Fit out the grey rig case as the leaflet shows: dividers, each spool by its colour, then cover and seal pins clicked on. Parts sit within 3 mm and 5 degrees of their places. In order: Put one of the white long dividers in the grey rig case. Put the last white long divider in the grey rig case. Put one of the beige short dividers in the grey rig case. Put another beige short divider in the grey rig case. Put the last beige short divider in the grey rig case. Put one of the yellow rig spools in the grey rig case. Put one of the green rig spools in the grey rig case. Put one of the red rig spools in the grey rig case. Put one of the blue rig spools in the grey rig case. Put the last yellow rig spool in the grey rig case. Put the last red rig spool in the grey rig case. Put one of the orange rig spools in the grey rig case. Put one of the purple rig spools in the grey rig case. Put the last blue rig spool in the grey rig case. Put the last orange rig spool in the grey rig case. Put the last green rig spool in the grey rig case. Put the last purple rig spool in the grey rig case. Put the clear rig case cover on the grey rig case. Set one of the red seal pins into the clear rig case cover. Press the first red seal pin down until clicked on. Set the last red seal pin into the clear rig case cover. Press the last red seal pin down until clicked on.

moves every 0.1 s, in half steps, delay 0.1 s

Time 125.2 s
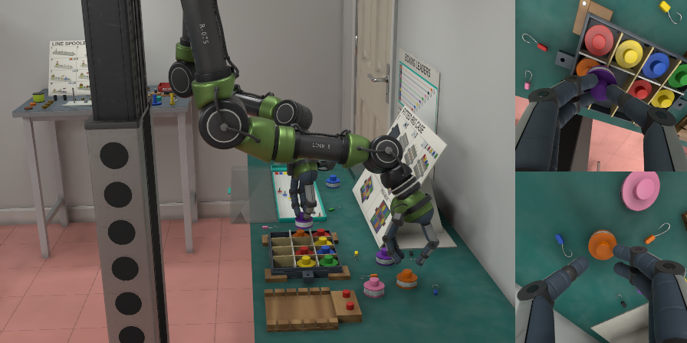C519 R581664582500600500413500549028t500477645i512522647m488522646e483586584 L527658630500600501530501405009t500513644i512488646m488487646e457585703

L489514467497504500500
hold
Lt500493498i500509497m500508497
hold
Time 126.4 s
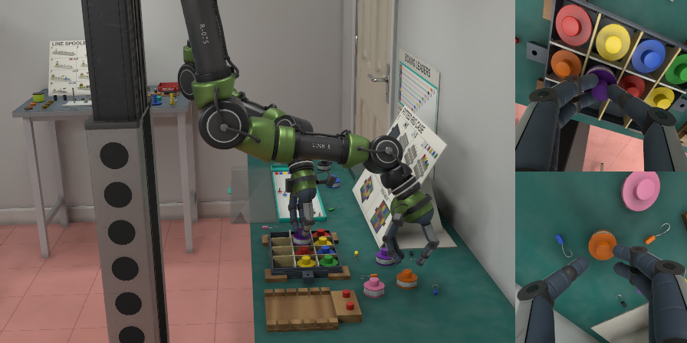C519 R581664582500600500413500549028t500477645i512522647m488522646e483586584 L526665624499600504527504404010t500515645i512488647m488487646e464586699

L499534501t500493497i500506497m500505498
L499524501t500498499i500502499m500502499
L499514501t500501500i500499500m500499500
Lt500502500i500498500m500498500
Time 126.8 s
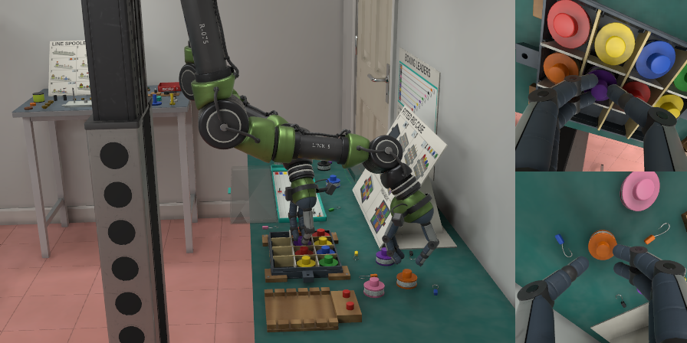C519 R581664582500600500413500549028t500477645i512522647m488522646e483586584 L526670624499600504527504404011t500515645i512487647m488487646e465586697

Lt500503500i500497500m500497500
Lt500504500i500497500m500497500
Lt500504501
Lt500505501
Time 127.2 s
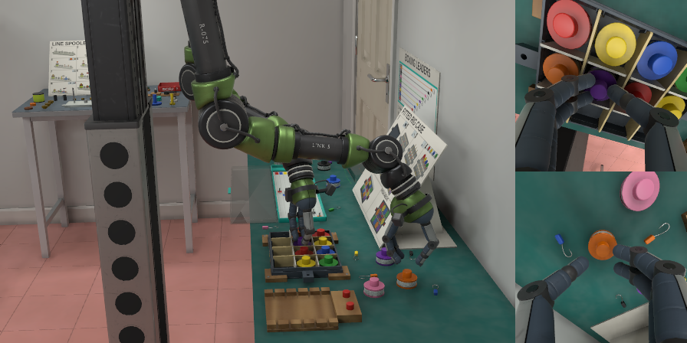C519 R581664582500600500413500549028t500477645i512522647m488522646e483586584 L526670624499600504527504404015t500516644i512484647m488483646e465586697

L499498499t500505501
L499490499t500506501
L499480499
L499480499m500501500
hold
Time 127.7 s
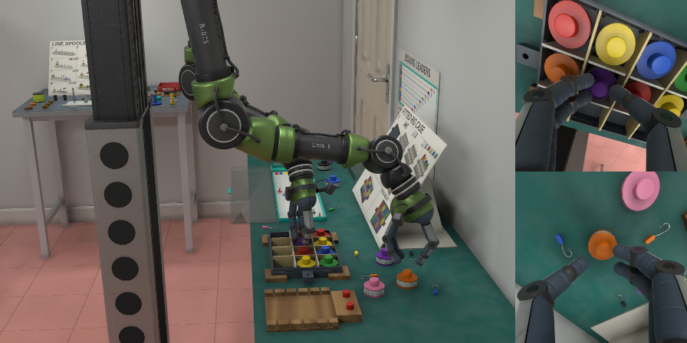C519 R581664582500600500413500549028t500477645i512522647m488522646e483586584 L526669624499600504528504404020t500520645i512483647m488483646e464586698

Lt500499500i500498500m500499500
Lt500498500
hold
hold
hold
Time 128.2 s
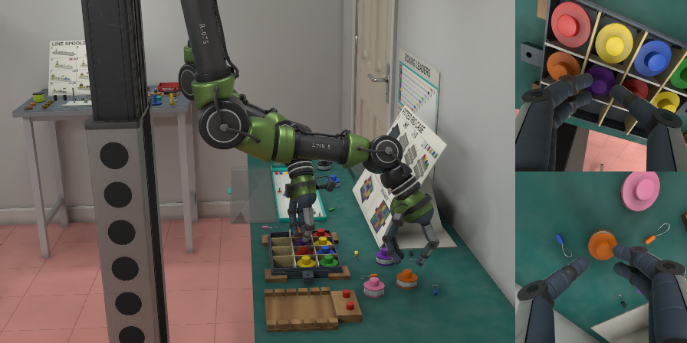C519 R581664582500600500413500549028t500477645i512522647m488522646e483586584 L526668624499600504527504404021t500520645i512482647m488482646e464586698

hold
L499500501
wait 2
L503482519t500503500i500497500m500496500
L509468543
L520464583i500497500
L529470621
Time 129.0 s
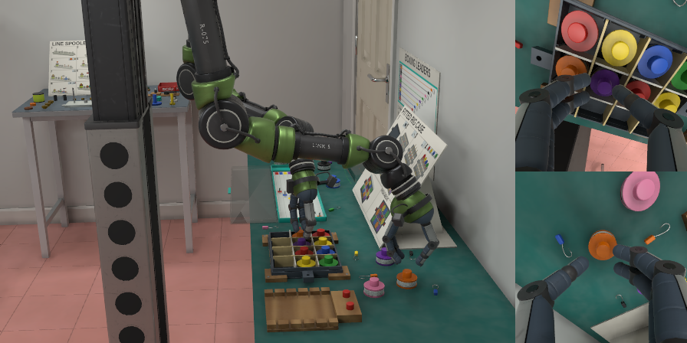C519 R581664582500600500413500549028t500477645i512522647m488522646e483586584 L527665628499600504527504404026t500522645i512479647m488479646e463586699

L537482651
L542490666499500499500
L543498673
L545500674499500499500
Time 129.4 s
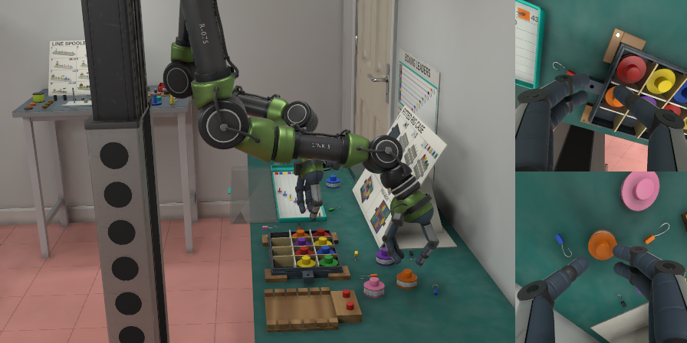C519 R581664582500600500413500549028t500477645i512522647m488522646e483586584 L533662651499600503528503404028t500523645i512478647m488478646e454585701

L546502676
L546504676500500500500
L546504676500500500500
L547506677
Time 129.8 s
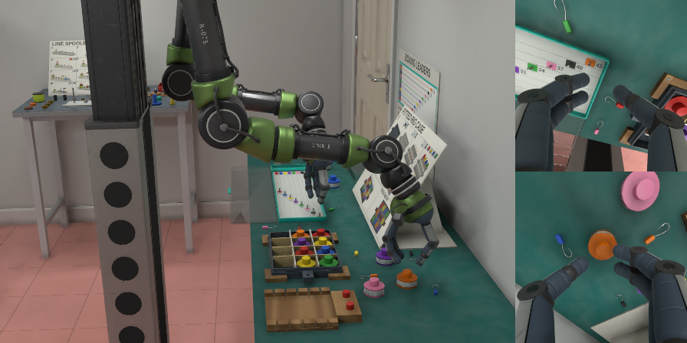C519 R581664582500600500413500549028t500477645i512522647m488522646e483586584 L541662678500600501528502404028t500523645i512478647m488478646e452585694

L547504677500500500500
L547504677
L546504679
L546504679500500500500
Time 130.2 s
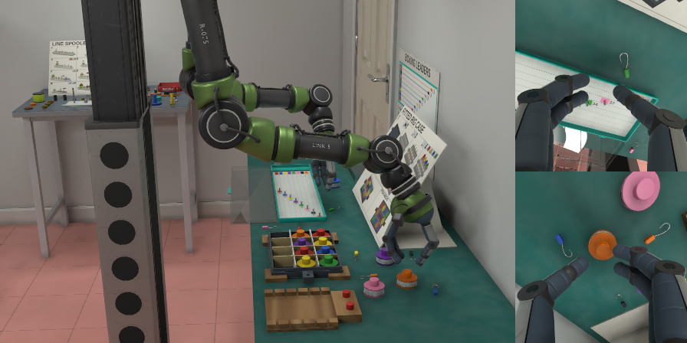C519 R581664582500600500413500549028t500477645i512522647m488522646e483586584 L548663706500600500528500404028t500523645i512478647m488478646e464586691

L543504673
L542502663
L535502637
L529500608
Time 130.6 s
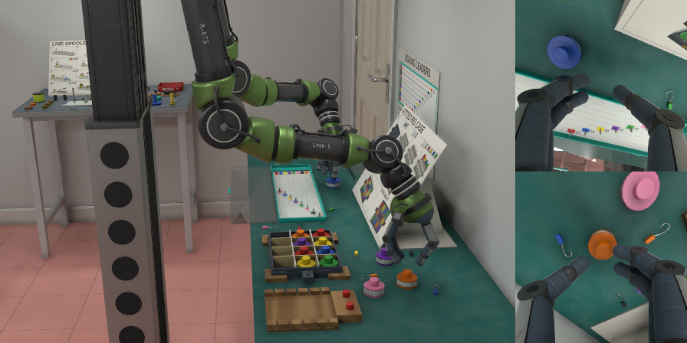C519 R581664582500600500413500549028t500477645i512522647m488522646e483586584 L555664733500600499528499404028t500523645i512478647m488478646e480585701

L516500566
L506498534
hold
hold
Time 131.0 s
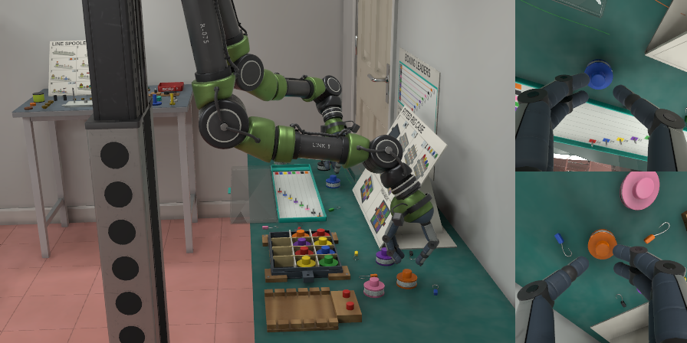C519 R581664582500600500413500549028t500477645i512522647m488522646e483586584 L558665744500600500528500404028t500523645i512478647m488478646e489583709

hold
hold
hold
L499514499
L497528500
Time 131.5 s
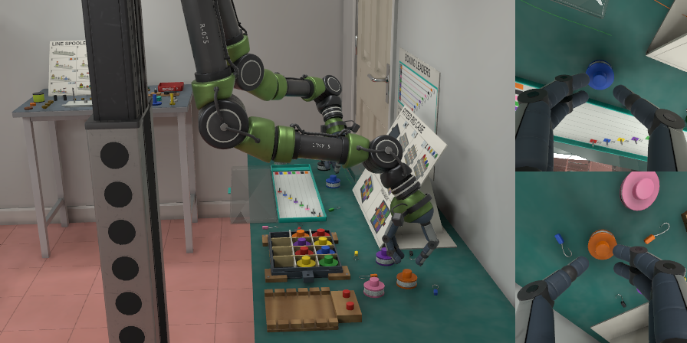C519 R581664582500600500413500549028t500477645i512522647m488522646e483586584 L558665744500600500528500404028t500523645i512478647m488478646e489583709

L496538498
L496538498t500496500i500505500m500504500
L496528498t500495500i500506500
L499516499499500499500m500504500
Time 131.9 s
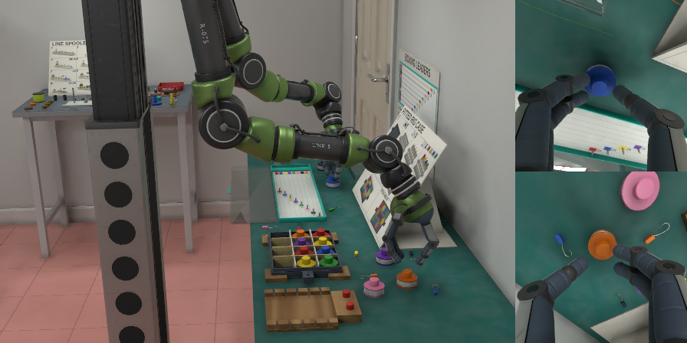C519 R581664582500600500413500549028t500477645i512522647m488522646e483586584 L558670744500600500528500404025t500521645i512480647m488479646e491582711

Lt500495500i500506499m500504500
Lt500495500i500506499m500504500
Lt500495500i500506500m500504500
Lt500495500m500504500
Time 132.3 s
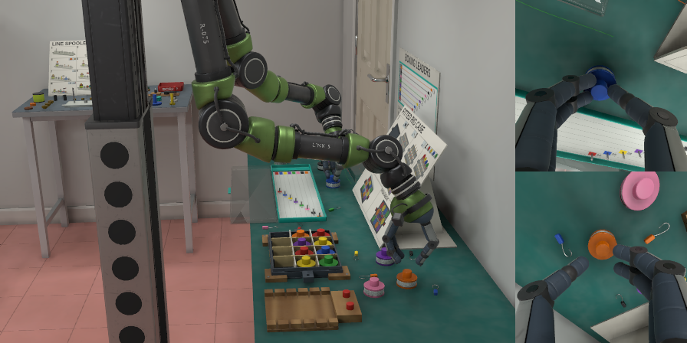C519 R581664582500600500413500549028t500477645i512522647m488522646e483586584 L558672744500600500528500404014t500516646i512486646m488484646e491582711

Lt500501500i500499500m500505500
Lt500496498i500503498m500502499
Lt500490496i500508497m500506498
Lt500488495i500509497m500506497
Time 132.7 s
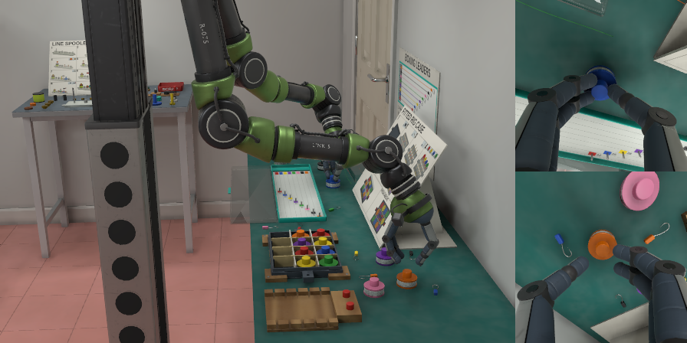C519 R581664582500600500413500549028t500477645i512522647m488522646e483586584 L558672744500600500528500404012t500515646i512487647m488486647e491582711

Lm500507497
Lm500508497
hold
L497496497
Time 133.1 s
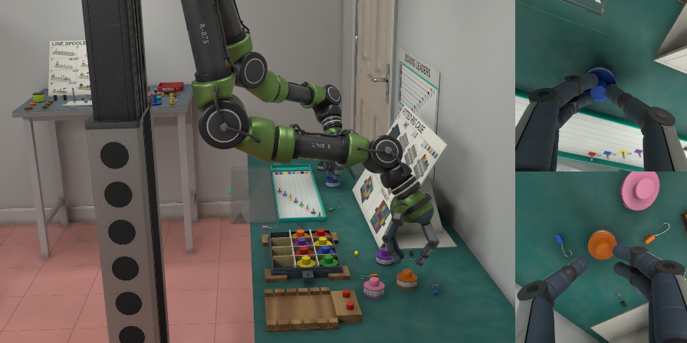C519 R581664582500600500413500549028t500477645i512522647m488522646e483586584 L558672744500600500528500404010t500513645i512488647m488486646e491582711

L492478488
L486458472
L475446439
L462446403
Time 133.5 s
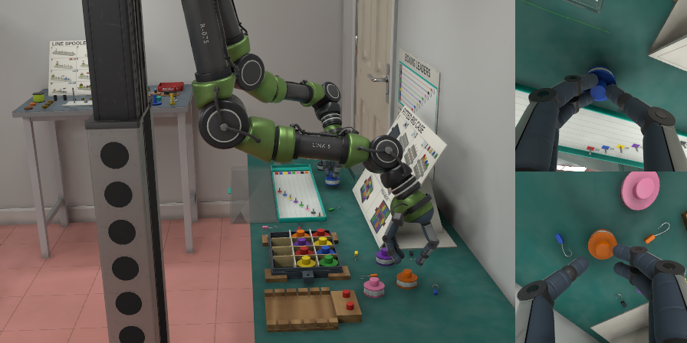C519 R581664582500600500413500549028t500477645i512522647m488522646e483586584 L557668742500600500528500404010t500513645i512488647m488485646e489583710

L450454371t500489496i500510496m500509497
L441464352t500488495i500511495m500510496
L438474342t500487494i500512495m500511495
L436482337
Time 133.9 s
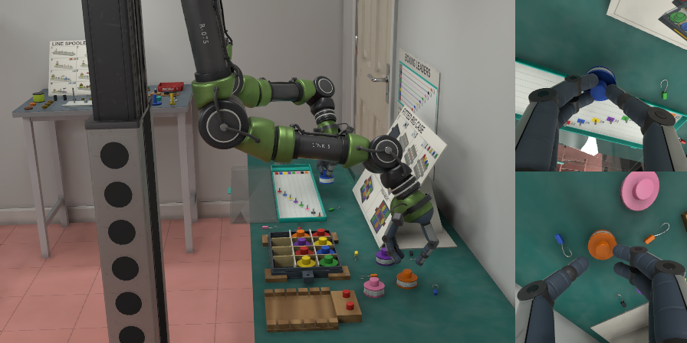C519 R581664582500600500413500549028t500477645i512522647m488522646e483586584 L550661722500600500528500404009t500513645i512488646m488486646e475586697

L436488337m500511496
L436490337
L436492337
L435492336
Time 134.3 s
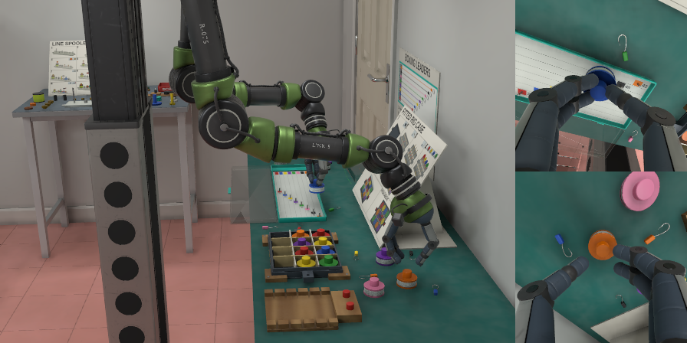C519 R581664582500600500413500549028t500477645i512522647m488522646e483586584 L541659696500600501528501404009t500513644i512488646m488486646e457586689

L435494336
L434494337
L435494339
L435494339
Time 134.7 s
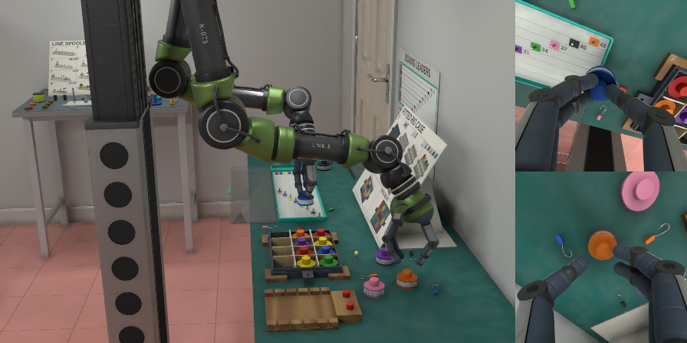C519 R581664582500600500413500549028t500477645i512522647m488522646e483586584 L531658670500600501528501404009t500513644i512488646m488486646e443583694

L438496339
L438498339
L440502345
L444508355
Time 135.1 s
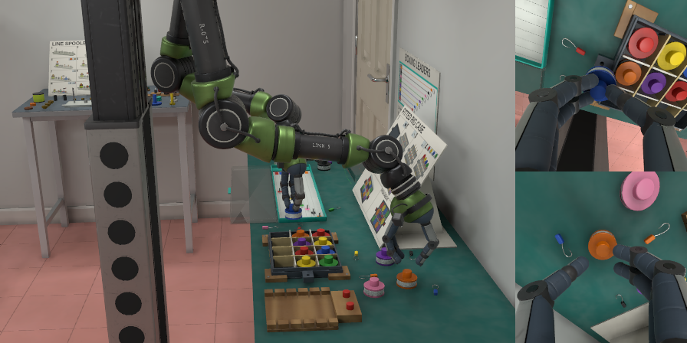C519 R581664582500600500413500549028t500477645i512522647m488522646e483586584 L521658645500600501528501404009t500513644i512488646m488486646e445582707

L451512378
L461514404
L475510439
hold
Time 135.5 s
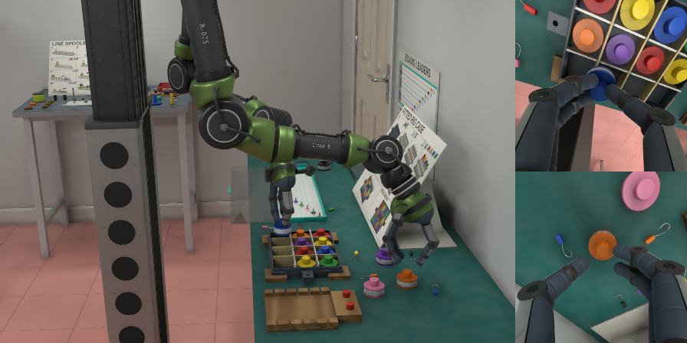C519 R581664582500600500413500549028t500477645i512522647m488522646e483586584 L514660627500600500528500404009t500513644i512488646m488486646e455584709

Lt500492498i500508497m500509497
hold
L497500500
Lt500491496m500508497
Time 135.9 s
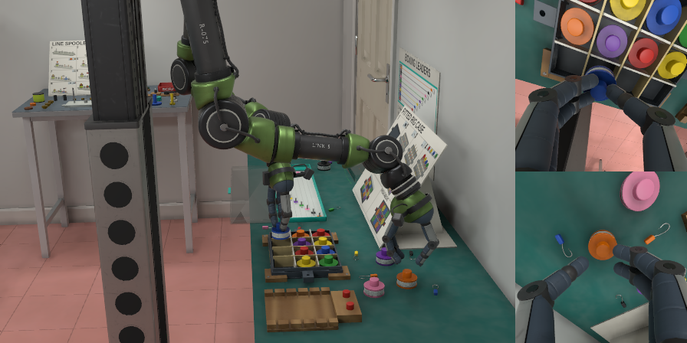C519 R581664582500600500413500549028t500477645i512522647m488522646e483586584 L513660624500600500528500404010t500514645i512488646m488486646e457584708

L499504499
L500512500503500500500
L501518499504500502500
L501522499
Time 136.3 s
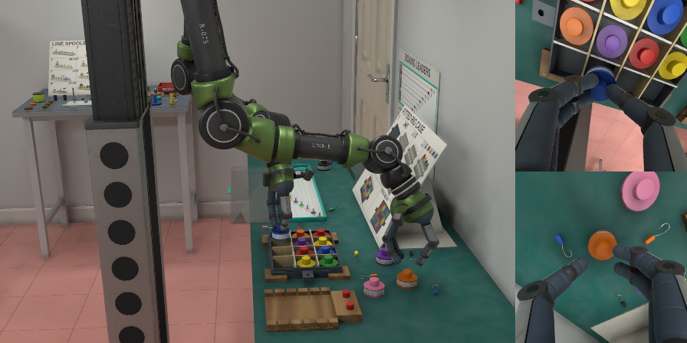C519 R581664582500600500413500549028t500477645i512522647m488522646e483586584 L513661624500600500528500404009t500514645i512488646m488486646e458585708

L500524500
L499530501
L497532500
L497536500
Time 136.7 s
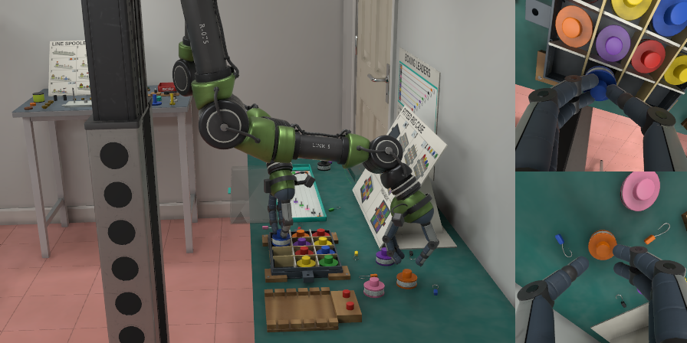C519 R581664582500600500413500549028t500477645i512522647m488522646e483586584 L514665624499600502528502404009t500514645i512488646m488486646e459585706

L497530500t500495499i500504499m500504499
Lt500501500i500501500m500501500
L499508501t500502500i500498500m500498500
Lt500503500i500497500m500497500
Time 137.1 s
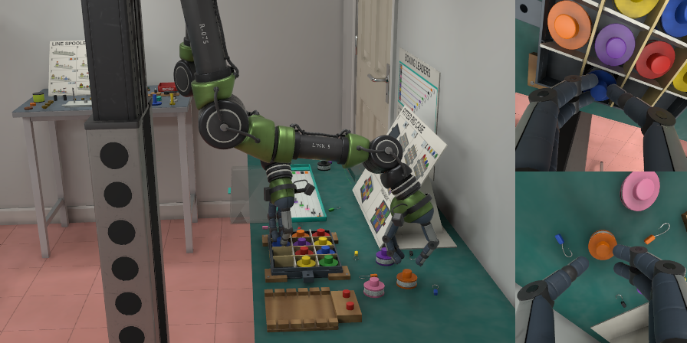C519 R581664582500600500413500549028t500477645i512522647m488522646e483586584 L514670624499600502528502404011t500515645i512488647m488485646e460585705

Lt500503500i500496500m500496500
hold
Lt500502500m500499500
Lm500501500
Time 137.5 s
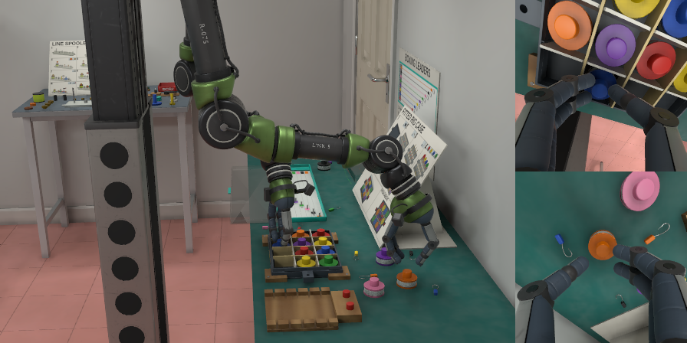C519 R581664582500600500413500549028t500477645i512522647m488522646e483586584 L514670624499600501528502404017t500517645i512484647m488482647e460585705

L499494499
L499484499t500502500
L497480500
L499484501i500498500m500499500
hold
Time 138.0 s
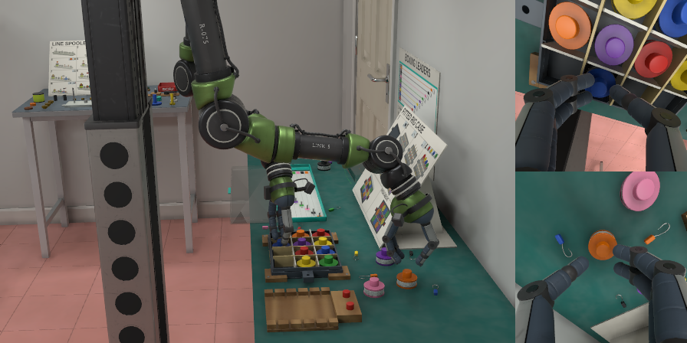C519 R581664582500600500413500549028t500477645i512522647m488522646e483586584 L514668624499600501528501404019t500519645i512484647m488483646e460585705

L499496501
hold
hold
R497514500 L498484515
R497530500 L498468537
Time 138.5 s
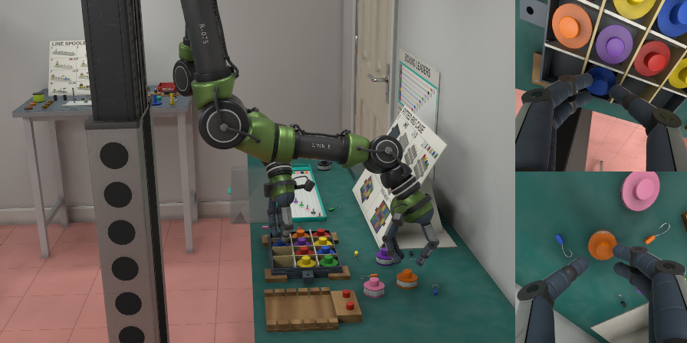C519 R581664582500600500413500549028t500477645i512522647m488522646e483586584 L514667624499600501528502404020t500519645i512482647m488482647e459585706

R497540500 L497456575
R497540503t500504500i500495500m500496500 L496452610
R497528503t500505500m500495500 L496450637
Rt500505500i500494500 L495450651
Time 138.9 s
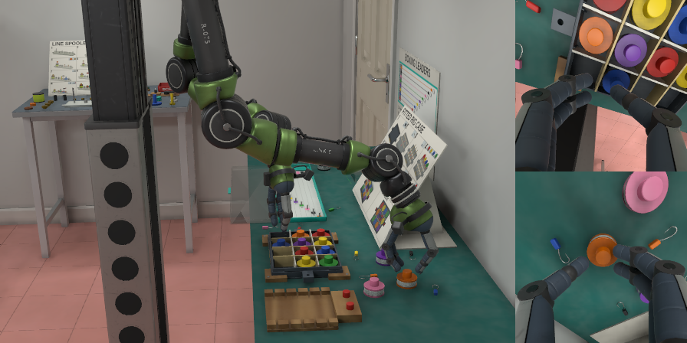C519 R581670581500600500413500549027t500477645i512521647m488522646e485585584 L514662633499600501528501404020t500519645i512482647m488482647e452583711

Rt500505500i500494500m500495500 L495450651
R499502499t500505500i500494500m500495500 L494454641
Rt500505500i500494500m500495500 L496460619
R497498500t500500499i500499500m500495500 L496468592
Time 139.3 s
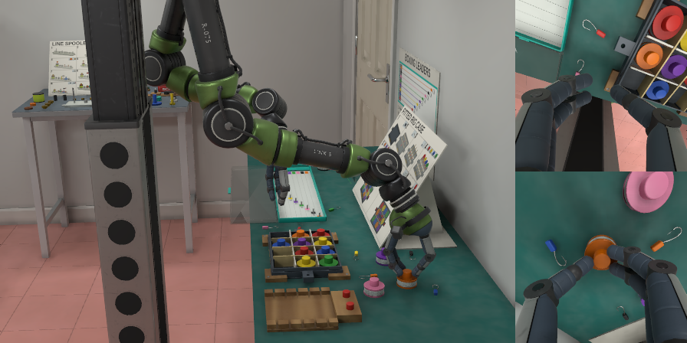C519 R581672582500600500413500548015t500483646i512515647m488516647e485585584 L513654657499600501528501404021t500519645i512482647m488482647e433578711

R486482505t500499500m500495500 L498480558
R467466514m500495500
R434452529499498499500t500501500i500497499m500499500
R400446543t500507497i500493497m500497498
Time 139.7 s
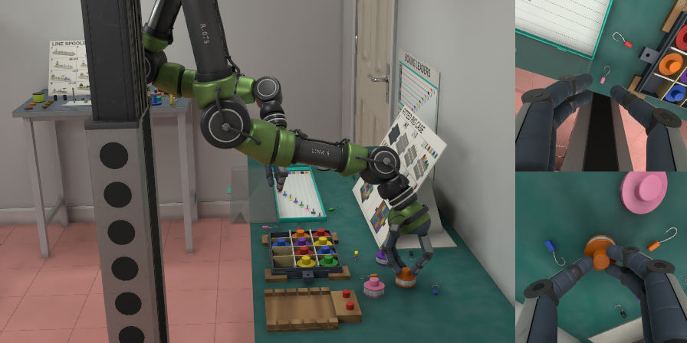C519 R580670582500600500413500549013t500482646i512514647m488511647e483586584 L513650669499600501528501404021t500519645i512482647m488482647e425575702

R373442556500498500500t500512495i500490496m500494497
R356442563t500514494i500489496m500492496
R348450567t500514495i500488496m500491496
R344462568t500514495i500487495m500490496
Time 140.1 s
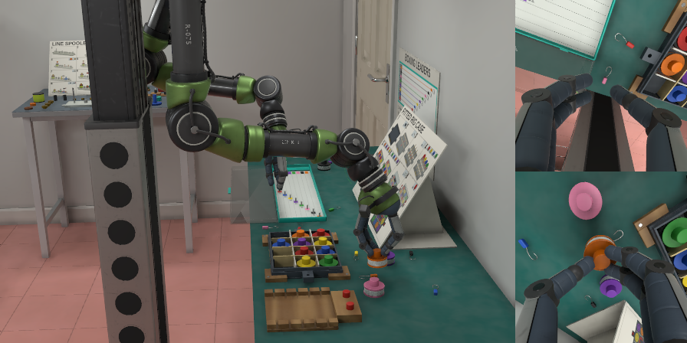C519 R563661590501600500412501548010t500485644i512513647m488510646e464586581 L513650669499600501528501404021t500519645i512482647m488482647e425575702

R343478570t500513495
R343492570
R346506567
R357516562501502501500
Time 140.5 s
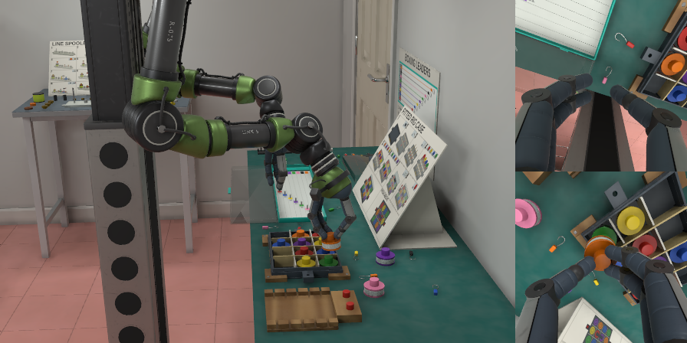C519 R538656601501600500412501548009t500486644i512513647m488510646e448583570 L513650669499600501528502404021t500519645i512482647m488482647e426575702

R379524551
R408524538
R443518523
R471510512
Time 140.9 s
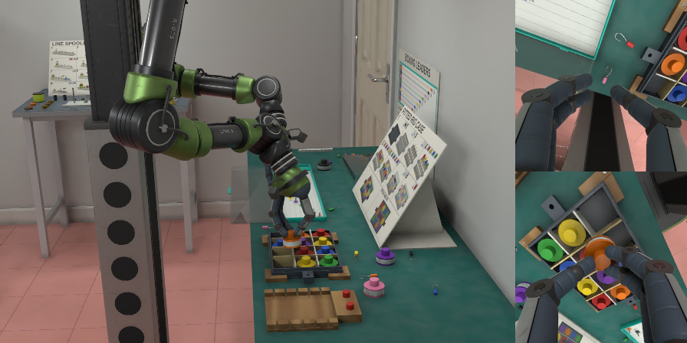C519 R518659610501600500412501548009t500486644i512513647m488510646e448579556 L512650669499600501528502404021t500519645i512482647m488482647e426575702

Rt500510496i500488495m500492497
Rt500508497i500490496m500494497
hold
hold
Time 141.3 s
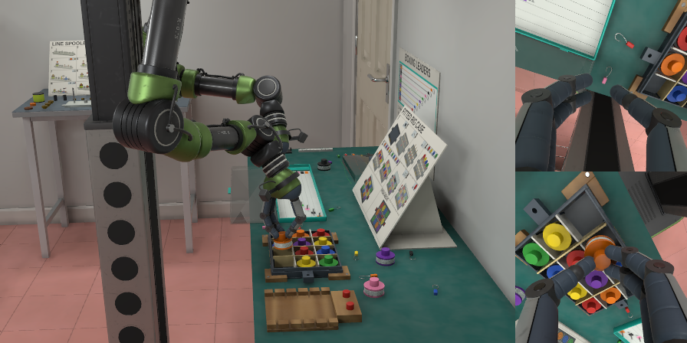C519 R514660612500600500412500548009t500485645i512513647m488510646e450579553 L513650669499600501528502404021t500519645i512482647m488482647e426575702

Rm500494498
hold
R501502499
hold
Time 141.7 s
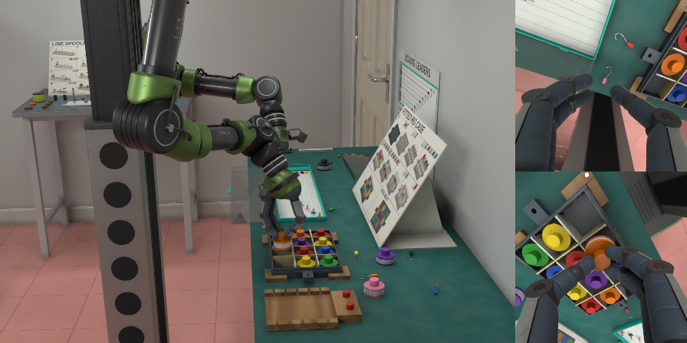C519 R514660612500600500412500548009t500485645i512513647m488511646e450579553 L513650669499600501528502404021t500519645i512482647m488482647e426575702

hold
hold
R500506503504500504500
R501514504505500509500
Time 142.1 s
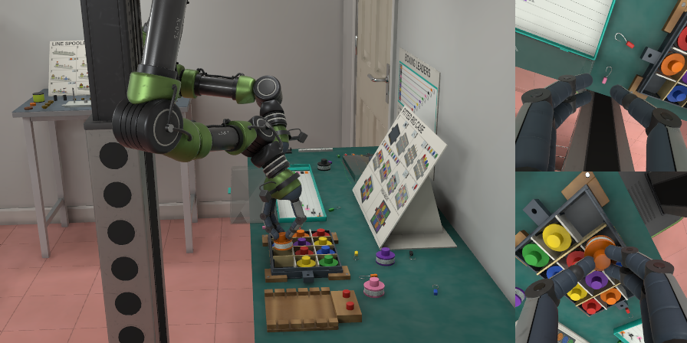C519 R514661611500600500412500548009t500485645i512513647m488511646e450579554 L513650669499600501528502404021t500519645i512482647m488482647e426575702

R501518504505500509500
R500520503
R500524500
R500532500
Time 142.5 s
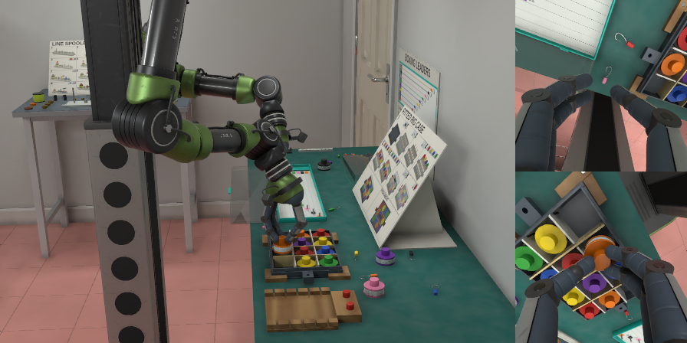C519 R514664612496600503413495548009t500485645i512513647m488511646e449580556 L513650669499600501528502404021t500519645i512482647m488482647e426575702

R500536500
R500536500t500506498i500492497m500495498
R500526500t500502499i500497499m500498499
Rt500499500i500501500m500501500
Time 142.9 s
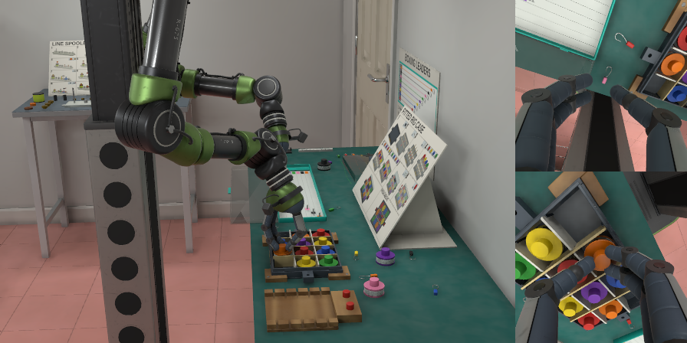C519 R514669612496600503413495548010t500485645i512513647m488511646e450580557 L513650669499600501528502404021t500519645i512482647m488482647e426575702

Rt500498500i500502500m500502500
Rt500497500i500504500m500504500
hold
Rt500497500m500503500
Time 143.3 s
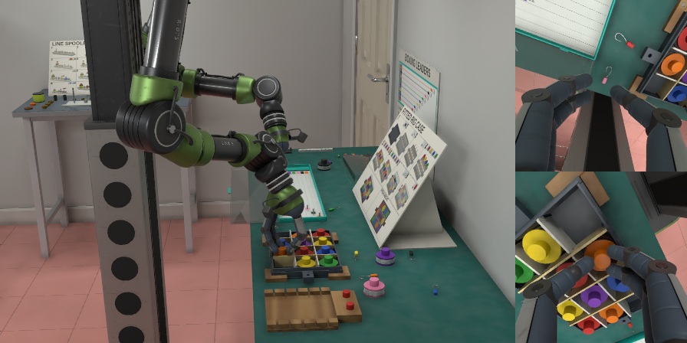C519 R514670612496600503413495548014t500483645i512516647m488513646e451581558 L513650669499600501528502404021t500519645i512482647m488482647e426575702

Rt500497500
R500498500
R500488500t500497501
R500480500
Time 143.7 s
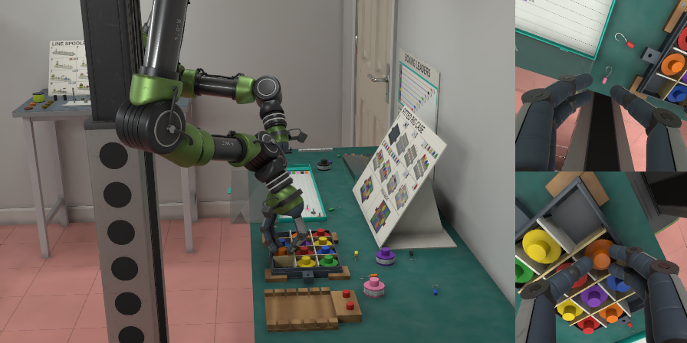C519 R514670612496600503413495548018t500482644i512517647m488515646e451581558 L513650669499600501528502404021t500519645i512482647m488482647e426575702

R500482500i500501500m500501500
Rt500501500m500503500
hold
Rt500501500
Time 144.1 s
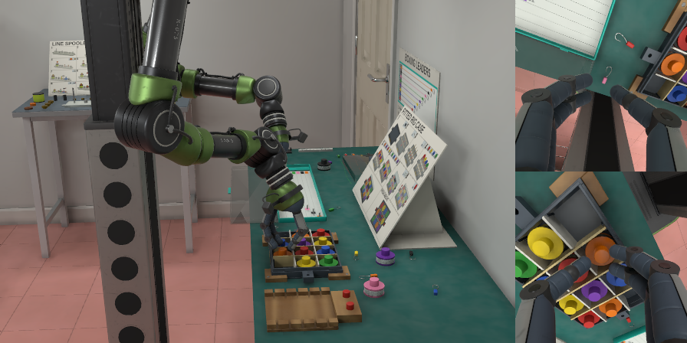C519 R514668612496600503413495548020t500480645i512518647m488517646e450580557 L513650669499600501528502404021t500519645i512482647m488482647e426575702

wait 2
R500478500t500496500i500504499m500504500
R500458500
R500442500
R499442499i500502500
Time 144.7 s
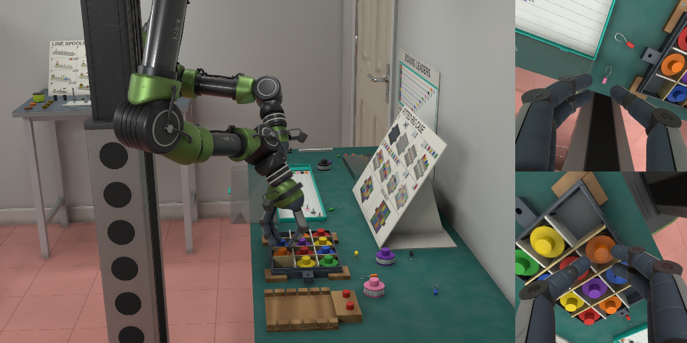C519 R514665612496600503413495548025t500478645i512520646m488520646e449580556 L513650669499600501528502404021t500519645i512482647m488482647e426575702

R500458500
hold
hold
hold
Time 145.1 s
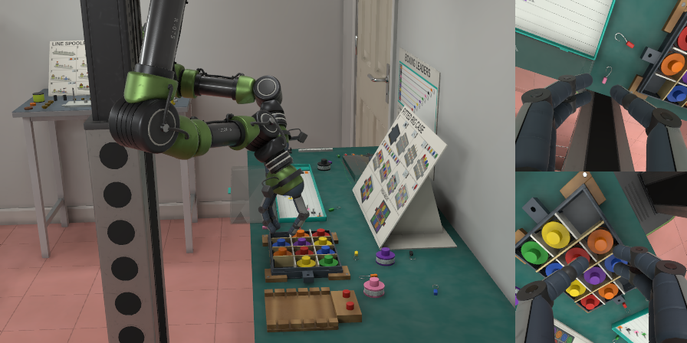C519 R514658612496600503413495548028t500477645i512522646m488522646e448579555 L513650669499600501528502404021t500519645i512482647m488482647e426575702

R499498501
hold
hold
B500504496
B499515484
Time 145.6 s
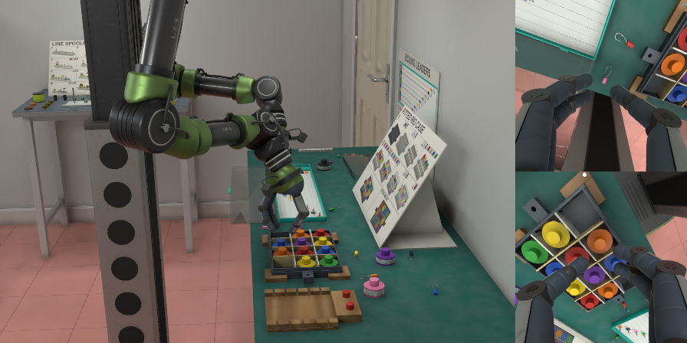C519 R514657612496600503413495548028t500477645i512522646m488522646e448579555 L513650669499600501528502404021t500519645i512482647m488482647e426575702

B498530467
B497543452
B497552443
B497555440
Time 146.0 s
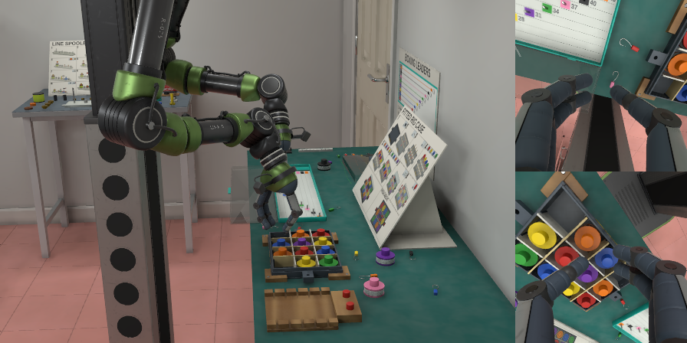C519 R510657618496600504418495557028t500477645i512522646m488522646e441579566 L515650675500600502517502402021t500519645i512482647m488482647e430575714

R500500503 B498551444
B498540454
B498526469
hold
